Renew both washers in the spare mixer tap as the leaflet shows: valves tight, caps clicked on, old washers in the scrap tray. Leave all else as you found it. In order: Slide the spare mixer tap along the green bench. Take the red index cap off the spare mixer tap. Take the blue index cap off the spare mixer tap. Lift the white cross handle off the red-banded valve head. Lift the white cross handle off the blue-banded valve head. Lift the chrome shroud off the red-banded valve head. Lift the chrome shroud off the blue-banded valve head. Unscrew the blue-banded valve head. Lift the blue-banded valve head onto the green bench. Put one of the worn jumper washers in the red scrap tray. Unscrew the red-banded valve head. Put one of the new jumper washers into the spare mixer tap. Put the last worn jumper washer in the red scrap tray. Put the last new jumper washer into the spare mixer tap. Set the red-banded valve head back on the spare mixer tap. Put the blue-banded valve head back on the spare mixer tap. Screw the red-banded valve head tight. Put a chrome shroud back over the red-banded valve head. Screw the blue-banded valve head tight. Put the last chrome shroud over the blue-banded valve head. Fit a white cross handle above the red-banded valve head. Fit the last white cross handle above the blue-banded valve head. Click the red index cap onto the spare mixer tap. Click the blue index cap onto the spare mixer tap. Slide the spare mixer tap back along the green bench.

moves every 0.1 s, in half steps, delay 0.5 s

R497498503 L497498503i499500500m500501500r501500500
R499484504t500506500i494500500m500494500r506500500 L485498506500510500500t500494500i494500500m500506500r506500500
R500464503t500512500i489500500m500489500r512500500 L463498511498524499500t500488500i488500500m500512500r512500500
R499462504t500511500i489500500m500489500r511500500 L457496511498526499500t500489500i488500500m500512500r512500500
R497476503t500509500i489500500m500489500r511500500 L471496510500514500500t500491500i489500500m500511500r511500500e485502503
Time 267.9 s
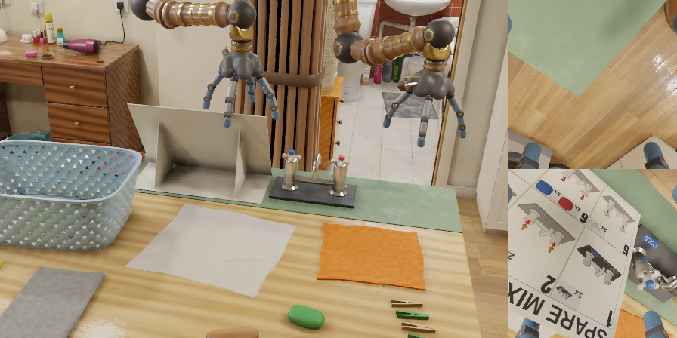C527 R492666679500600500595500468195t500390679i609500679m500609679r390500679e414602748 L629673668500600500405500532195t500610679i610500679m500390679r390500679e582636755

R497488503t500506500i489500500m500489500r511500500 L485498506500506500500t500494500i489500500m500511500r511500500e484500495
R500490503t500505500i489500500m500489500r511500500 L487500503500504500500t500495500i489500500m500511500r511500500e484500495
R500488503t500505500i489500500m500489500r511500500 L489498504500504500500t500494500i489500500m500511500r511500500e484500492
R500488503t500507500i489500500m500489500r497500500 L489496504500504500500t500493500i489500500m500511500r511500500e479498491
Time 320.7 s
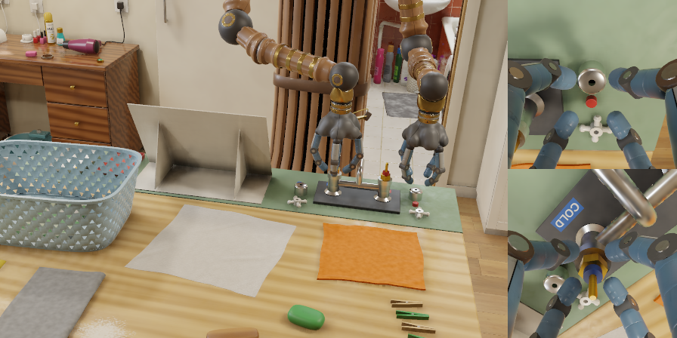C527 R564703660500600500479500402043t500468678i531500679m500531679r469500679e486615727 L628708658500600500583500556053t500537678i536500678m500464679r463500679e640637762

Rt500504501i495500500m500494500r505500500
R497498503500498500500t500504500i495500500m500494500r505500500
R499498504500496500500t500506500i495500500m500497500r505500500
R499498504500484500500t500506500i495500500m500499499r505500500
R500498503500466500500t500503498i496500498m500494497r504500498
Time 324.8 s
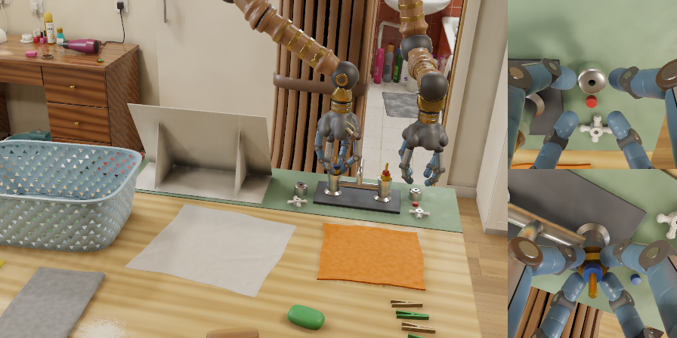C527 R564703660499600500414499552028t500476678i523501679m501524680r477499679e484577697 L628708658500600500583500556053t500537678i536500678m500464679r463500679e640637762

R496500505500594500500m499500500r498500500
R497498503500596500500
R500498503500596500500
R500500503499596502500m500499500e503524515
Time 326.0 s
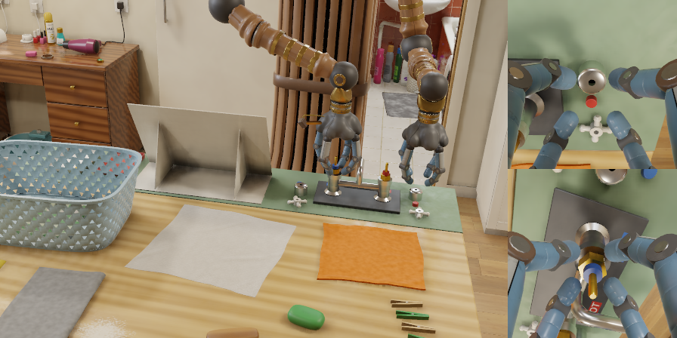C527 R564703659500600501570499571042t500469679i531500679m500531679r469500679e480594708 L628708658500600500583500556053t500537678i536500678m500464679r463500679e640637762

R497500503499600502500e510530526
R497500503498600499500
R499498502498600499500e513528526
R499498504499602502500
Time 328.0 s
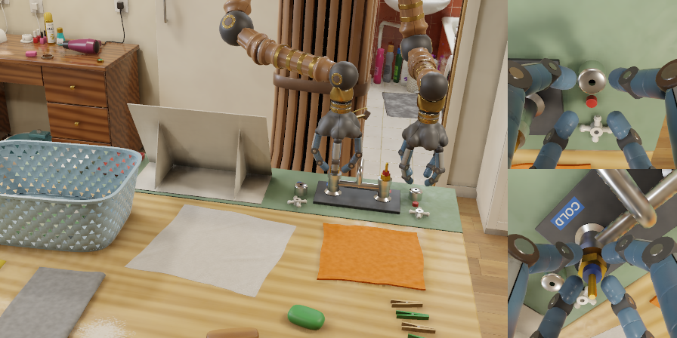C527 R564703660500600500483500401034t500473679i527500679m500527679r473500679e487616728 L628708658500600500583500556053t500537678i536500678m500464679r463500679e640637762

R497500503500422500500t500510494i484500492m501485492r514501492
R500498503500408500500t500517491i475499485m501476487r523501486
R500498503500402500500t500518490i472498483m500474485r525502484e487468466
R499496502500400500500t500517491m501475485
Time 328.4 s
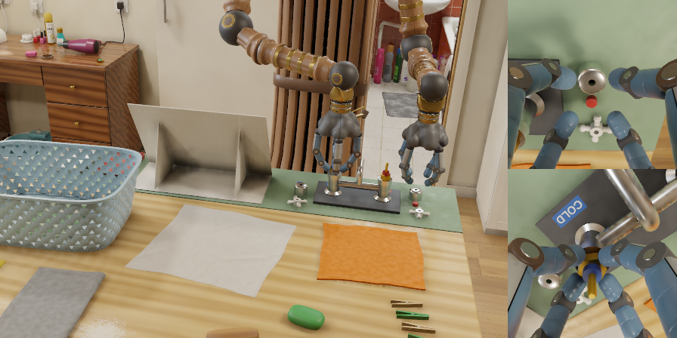C527 R564703659500600500493500400028t500476680i522500680m499524680r477500680e487616728 L628708658500600500583500556053t500537678i536500678m500464679r463500679e640637762

R499496502500400500500m502476486r525504485
R499496502501400498500i473496484e494464469
R499496502501400498500r525505485
R499496502500400500500
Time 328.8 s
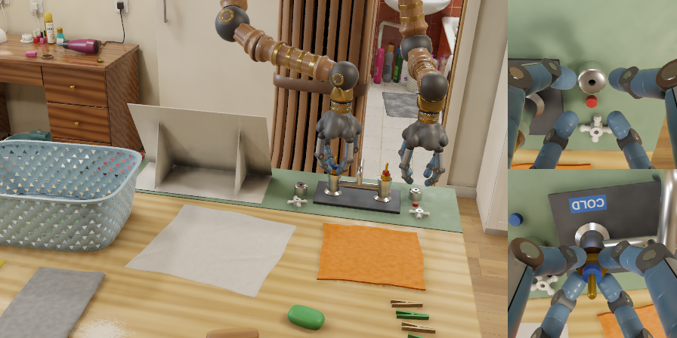C527 R564703659500600500552500415024t500478678i520502679m499522678r479498679e484612723 L628708658500600500583500556053t500537678i536500678m500464679r463500679e640637762

R499496502500400500500e498466470
R499496502500400500500
R499496502500400500500
R500496503500400500500i473495483r525505485e503466474
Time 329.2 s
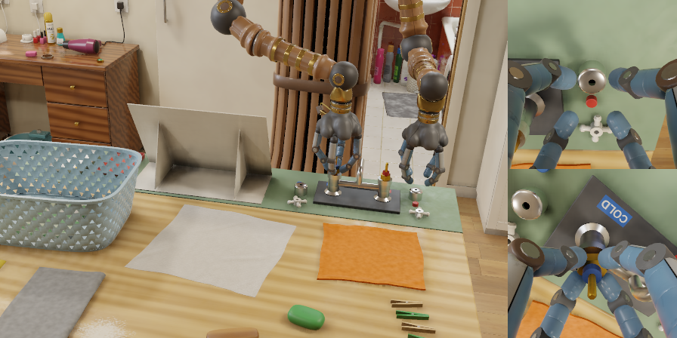C527 R564703660500600500597500476024t500478678i520502679m499521678r479498678e481605717 L628708658500600500583500556053t500537678i536500678m500464679r463500679e640637762

R500496503500400500500
R499496502500400500500
R499496502500400500500e505468478
R500496503500402500500
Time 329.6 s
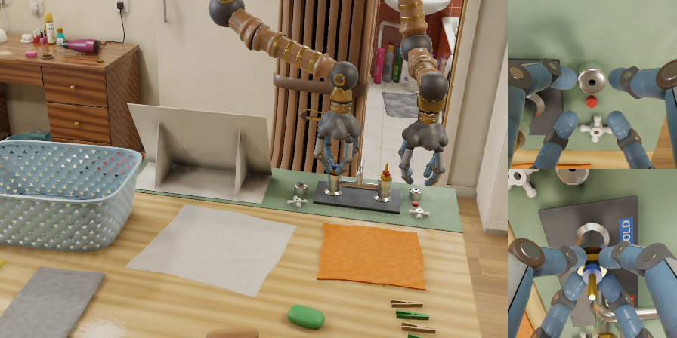C527 R564703659500600500586500550024t500478678i521502679m500522678r479498678e480597711 L628708658500600500583500556053t500537678i536500678m500464679r463500679e640637762

R500496503500404500500
R499496502501406498500i473494483r525506484e508472484
R499496502501406498500
R500496503500404500500
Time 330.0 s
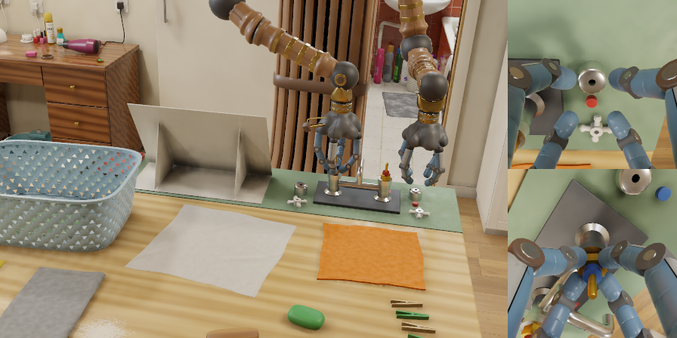C527 R564703659500600500527500596024t500478678i521501679m500522678r479499678e480591706 L628708658500600500583500556053t500537678i536500678m500464679r463500679e640637762

R500496503498406499500e509478486
R499496502500434500500
R499496502500472500500
hold
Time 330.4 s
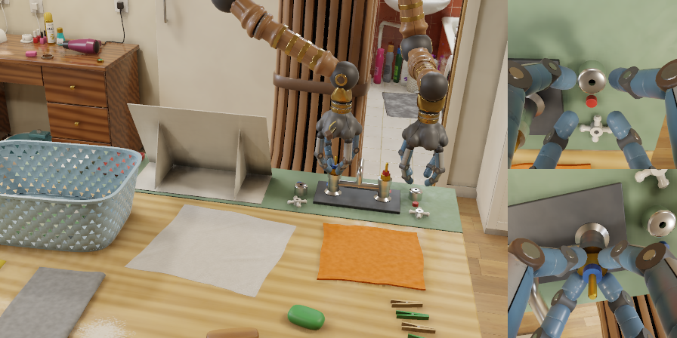C527 R564703659500600500455499589024t500478678i521501679m500522678r479499678e482584701 L628708658500600500583500556053t500537678i536500678m500464679r463500679e640637762

Rt500513493i477493486m500480489r520506488
Rt500509495i482496490m500485492r516504491
Rt500504498i491497496m500493497r507503496
R500498503500502500500t500500499i500501500m500499500r501500500
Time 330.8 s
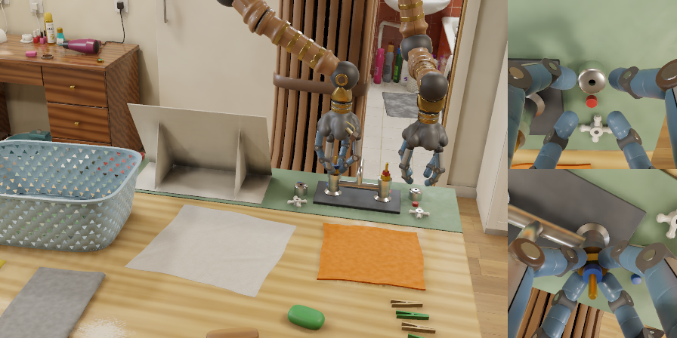C527 R564703659499600500414499550024t500478678i521501679m500522678r479499678e483580699 L628708658500600500583500556053t500537678i536500678m500464679r463500679e640637762

Rt500499500i501500500m500501500r499500500
R500498503500502500500t500499500i501500500r499500500
R499498502500506500500t500498500i502499499m500501499r498500499
R497500503501510498500t500496500i503499499m500503499r497500499
R497500503498526499500t500493500i509499499m500507499r492500500
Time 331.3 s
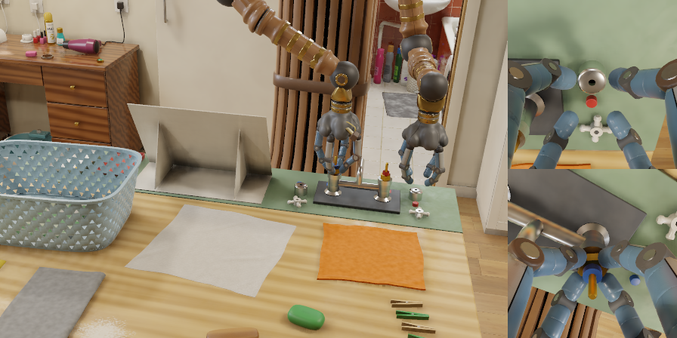C527 R564703659500600500413500550025t500478678i521501679m500523679r478499679e483579699 L628708658500600500583500556053t500537678i536500678m500464679r463500679e640637762

R499498504498548499500i508499500m499507500
R499498504500570500500m499505501r495501501e499516507
R497498503500586500500t500499501m500501501
R499498502500594500500r499501500
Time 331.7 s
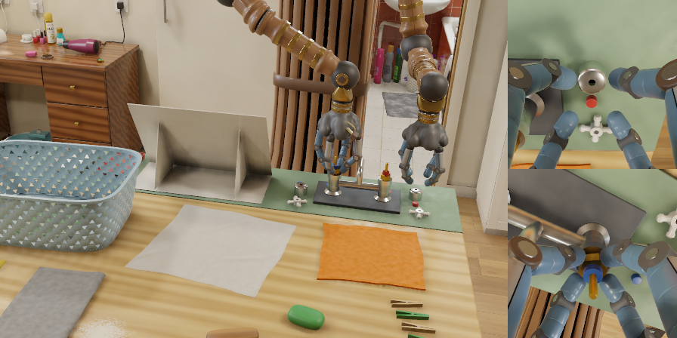C527 R564702659499600500415499553030t500475678i524501679m501525679r476499678e483580699 L628708658500600500583500556053t500537678i536500678m500464679r463500679e640637762

R499498502500596500500e500524516
R500500503500596500500
R499500504500598500500
R497498503499598502500i499500500e500526516
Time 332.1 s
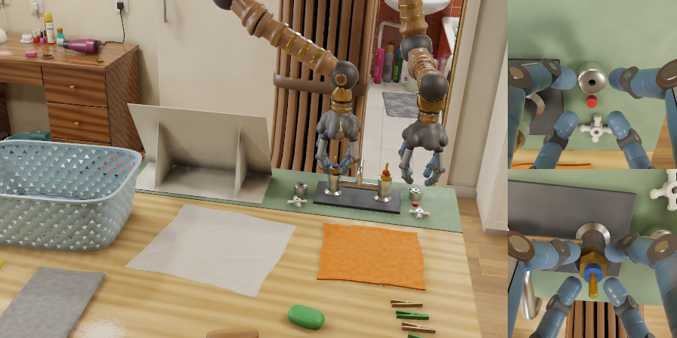C527 R564703659500600500445500583043t500469678i531500679m500532679r470500679e482582700 L628708658500600500583500556053t500537678i536500678m500464679r463500679e640637762

R499498502499596502500
R500498503500596500500
R499500504500598500500e502528520
R497500503499600502500
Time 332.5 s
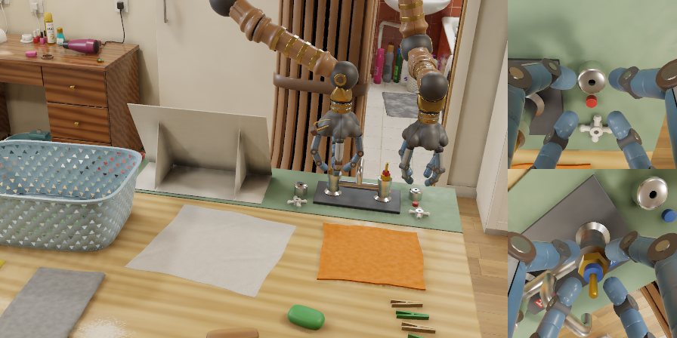C527 R564703659501600501516499599042t500469679i532500679m500531679r469500679e481588704 L628708658500600500583500556053t500537678i536500678m500464679r463500679e640637762

R499498502499600502500
R500498503500602500500e508530525
R499498504498602499500
R497500503499600502500
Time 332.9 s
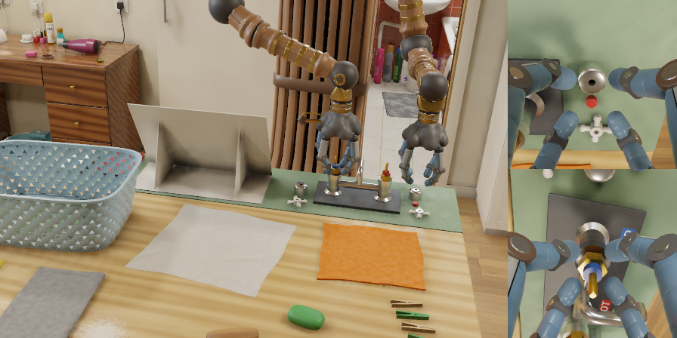C527 R564702659500600501579499561042t500469679i531500679m500531679r469500679e480594708 L628708658500600500583500556053t500537678i536500678m500464679r463500679e640637762

R499500502500600500500e514528524
R500498503500602500500
R499498502499602502500
R499500504499600502500e515528525
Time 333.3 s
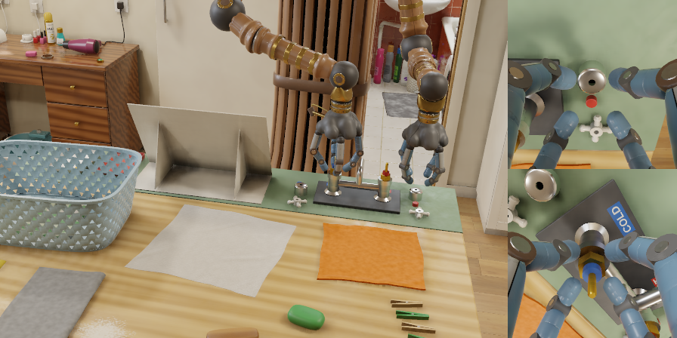C527 R564702659500600500599500487042t500469679i531500679m500531679r469500679e480601714 L628708658500600500583500556053t500537678i536500678m500464679r463500679e640637762

R499500504497600500500
R499498502497602500500
R500498503500586500500e518518520
R500498503500544500500
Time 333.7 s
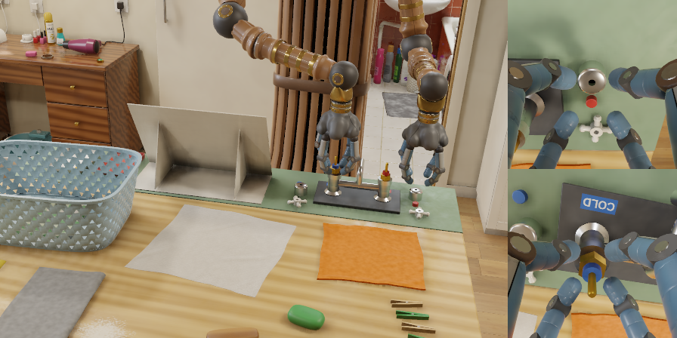C527 R564702659500600501561501421042t500469679i531500679m500531679r469500679e483608720 L628708658500600500583500556053t500537678i536500678m500464679r463500679e640637762

hold
hold
Rt500502500i498500500m500498500r501500500
Rt500506500i495500500m500495500r505500500
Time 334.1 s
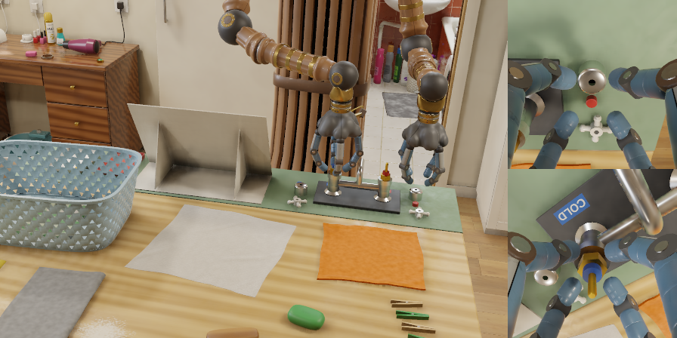C527 R564702659500600500489500401042t500469679i531500679m500531679r469500679e486615727 L628708658500600500583500556053t500537678i536500678m500464679r463500679e640637762

Ri495500500m500494500
R499498504500498500500t500506500i495500500m500494500r505500500
Rt500506500i495500500m500494500r505500500
R499498502500494500500t500506500i495500500m500494500r505500500
R499498502498480499500t500501499i494500500m500499499r505500500
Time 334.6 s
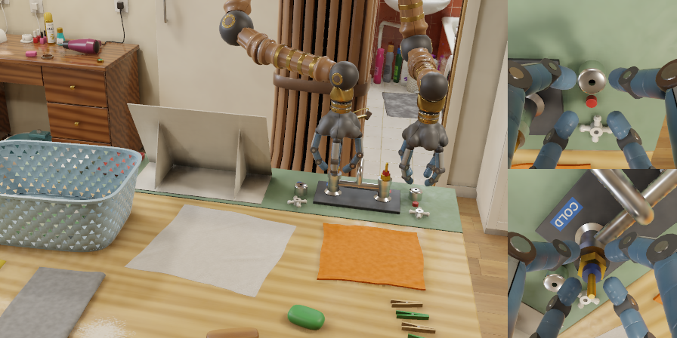C527 R564702659500600500478500402042t500469679i531500679m500531679r469500679e487616728 L628708658500600500583500556053t500537678i536500678m500464679r463500679e640637761

R499500502498464499500i494500500r505500500
R499500502500440500500t500503498i499500499m500496498r501500499
R499498502500418500500t500511495i490500494m500486494r510500494e488472470
R499498502500404500500t500517492i481499488m500477488r520500488
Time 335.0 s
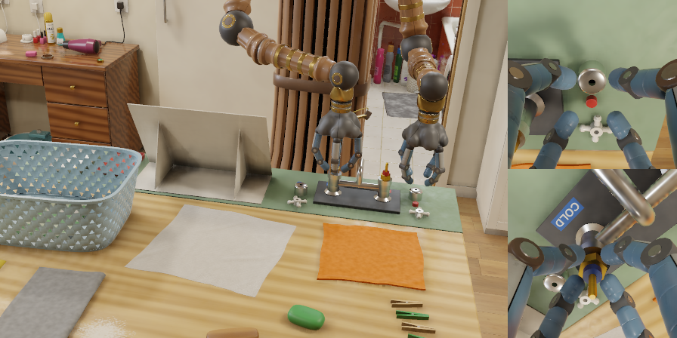C527 R564702660500600500479500402029t500476680i525500679m500525680r474500679e487616728 L628708658500600500583500556053t500537678i536500678m500464679r463500679e640637762

R499498502500398500500t500522489i474499484m501471484r527501484
R499496502500396500500e487464466
R499496502500396500500
R497496500500398500500t500520489
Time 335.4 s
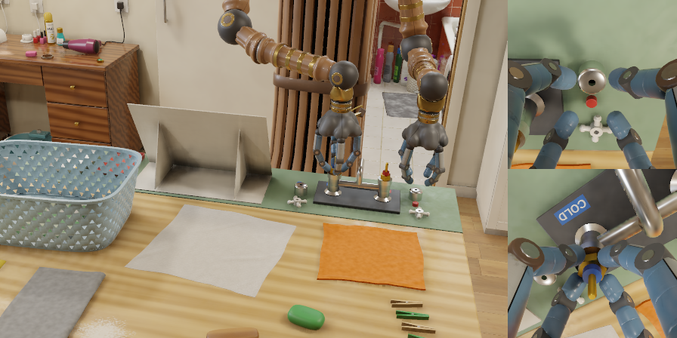C527 R564702660500600500508500400029t500476679i521500680m500525679r477500680e486614726 L628708658500600500583500556053t500537678i536500678m500464679r463500679e640637762

R500496500501400498500i476497485e494464469
R500496500501400498500
R500496500500400500500
R500496500500400500500e500464472
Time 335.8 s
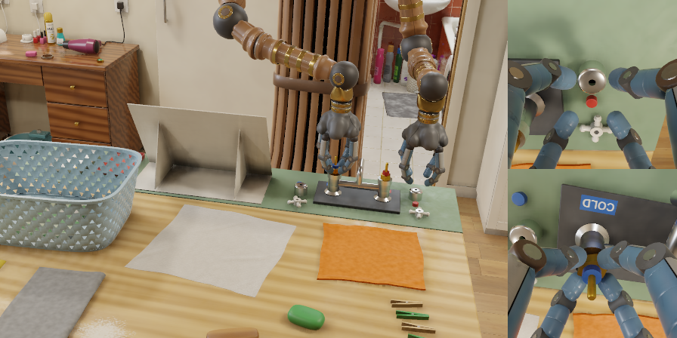C527 R564703660500600500575500434025t500478679i520501678m500522679r478499678e482608719 L628708658500600500583500556053t500537678i536500678m500464679r463500679e640637762

R502496501500400500500m499473484r525503485
R502496501501402498500
R502496501501402498500e503468477
R500496503498400499500i475496485
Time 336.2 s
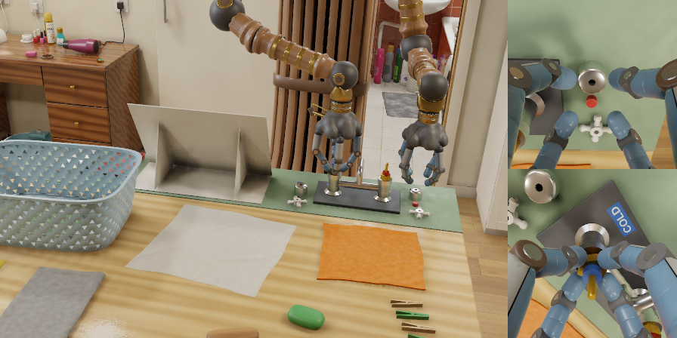C527 R564703660500600500600500505024t500478679i520501678m500522679r479499678e480600713 L628708658500600500583500556053t500537678i536500678m500464679r463500679e640637762

R500496503498400499500
R500496503500400500500e512470479
R500496503500400500500
R500494503500402500500
